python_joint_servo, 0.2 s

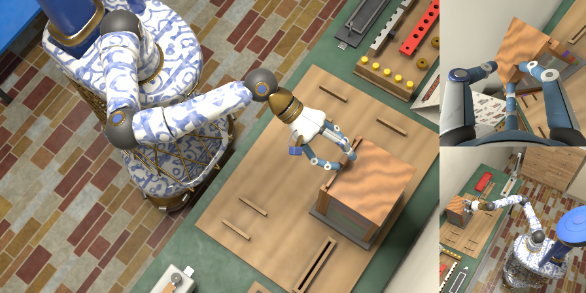R joints 50 77 102 101 57 -65 62, 727 13 1106, 86 1 -52, -52 2 -86, 43, tips 0 -38 146, 24 7 149, -23 8 150. Torso joints 528. Base. Camera 855 -412 2305, -29 22 -93, 80 58 -11
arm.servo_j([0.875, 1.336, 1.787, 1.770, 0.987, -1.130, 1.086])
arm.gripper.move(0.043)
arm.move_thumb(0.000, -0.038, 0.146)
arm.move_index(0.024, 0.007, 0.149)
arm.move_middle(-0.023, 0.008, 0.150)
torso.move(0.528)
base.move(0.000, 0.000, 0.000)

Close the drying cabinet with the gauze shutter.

arm.servo_j([0.880, 1.350, 1.767, 1.787, 0.966, -1.122, 1.104])
arm.gripper.move(0.028)
arm.move_index(0.012, 0.008, 0.146)
arm.move_middle(-0.012, 0.009, 0.147)
